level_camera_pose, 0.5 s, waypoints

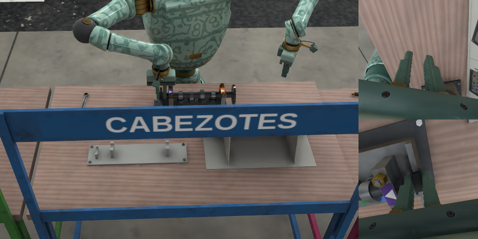R -61 1252 1400, -1 100 1, -100 -1 -4, 14. L 440 1175 1462, -1 100 0, -41 0 -91, 20. Base. Camera 1359, 1 70 71, 100 -1 0
R485813600499600501400499496014 L610794616499600500459500409020 B500500500

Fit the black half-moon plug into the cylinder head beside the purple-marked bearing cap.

R485816600499600501400499497001 L610794615
